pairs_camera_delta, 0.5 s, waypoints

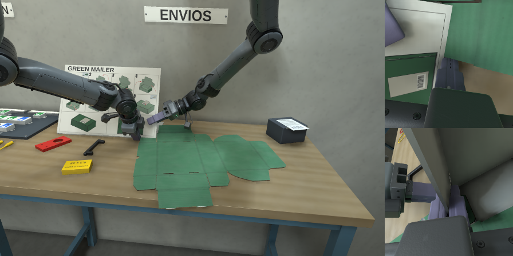R -172 -27 1016, -91 42 1, 7 14 99, 7. L -226 36 990, 1 60 80, -8 80 -60, 0. Base. Camera 435, 3 -92 -38

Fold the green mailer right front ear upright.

R: position x=+4 y=+0 z=+1 rotation rx=-0.2 ry=+0.8 rz=-0.4 grip=-7 | L: position x=+4 y=-10 z=-48 rotation rx=-1.7 ry=-0.2 rz=-0.4 grip=+36 | base forward=+0 left=+0 turn_left=+0.0
